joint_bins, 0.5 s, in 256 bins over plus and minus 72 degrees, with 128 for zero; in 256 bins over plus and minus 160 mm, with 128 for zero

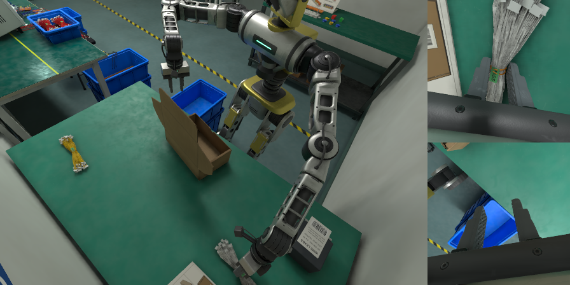R joints 85 56 -89 119 86 -89 -7, 380 -210 182, 0 0 -100, 94 -34 0, 36. L joints 66 41 -87 27 101 -48 -111, 599 492 23, 37 -1 -93, -93 3 -37, 24. Torso joints 441. Base. Camera 768 451 787, -44 -42 -79, -77 63 9

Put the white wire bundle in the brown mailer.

128 128 128 128 128 128 128 83 149 158 116 188 108 116 168 0 128 128 128 128
